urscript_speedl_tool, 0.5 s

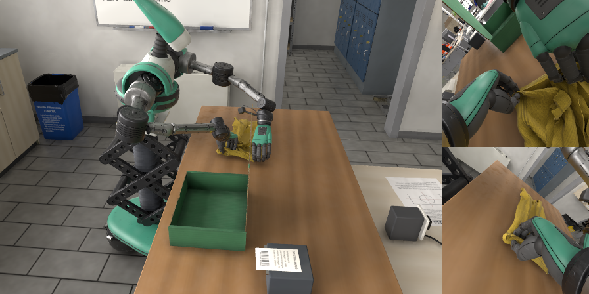R 17 780 1335, 2 99 13, 29 -13 95, 0, tips 17 48 118, 21 63 124, 4 62 124, -12 61 122, -28 63 110. L 156 782 1294, 1 100 0, 23 0 97, 0, tips 17 -47 119, 21 -61 124, 4 -59 124, -12 -59 122, -28 -60 109. Base. Camera 1597, 0 49 87, 100 -1 0

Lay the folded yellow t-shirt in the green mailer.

speedl(in_tool([0.000, -0.001, 0.000, 0.00, 0.00, 0.00]), a=5) # right
rq_move(255) # right
set_thumb([0.003, 0.024, -0.015]) # right
set_index([-0.001, -0.017, -0.007]) # right
set_middle([0.000, -0.014, -0.003]) # right
set_ring([0.000, -0.005, -0.001]) # right
set_little([0.000, -0.007, 0.000]) # right
speedl(in_tool([0.001, 0.004, 0.001, 0.00, 0.00, 0.00]), a=5) # left
rq_move(255) # left
set_thumb([0.004, -0.025, -0.015]) # left
set_index([-0.001, 0.018, -0.005]) # left
set_middle([0.001, 0.012, -0.003]) # left
set_ring([0.000, 0.005, 0.000]) # left
set_little([0.000, 0.006, 0.000]) # left
set_base([0.000, 0.000, 0.000])
